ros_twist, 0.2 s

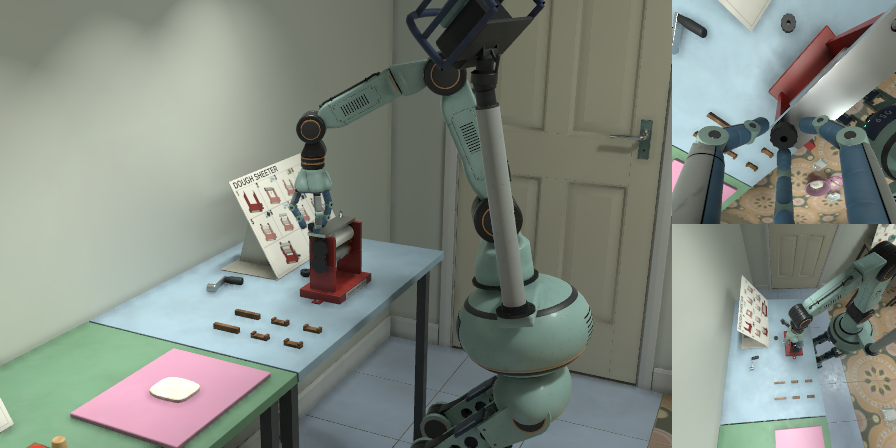R 410 96 200, -1 0 -100, -100 -6 1, 39, tips 0 -28 146, 24 14 147, -24 14 146. Base. Camera -283 1997 835, 30 -91 -30, -95 -31 -1

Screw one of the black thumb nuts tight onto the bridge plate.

twist: {linear: {x: 0.000, y: 0.000, z: 0.000}, angular: {x: -0.01, y: 0.00, z: -0.02}}
gripper: {position: 0.037}
thumb: {thumb_x: 0.000, thumb_y: 0.010, thumb_z: 0.000}
index: {index_x: -0.012, index_y: -0.007, index_z: 0.000}
middle: {middle_x: 0.010, middle_y: -0.004, middle_z: 0.000}
cmd_vel: {linear: {x: 0.000, y: 0.000}, angular: {z: 0.00}}
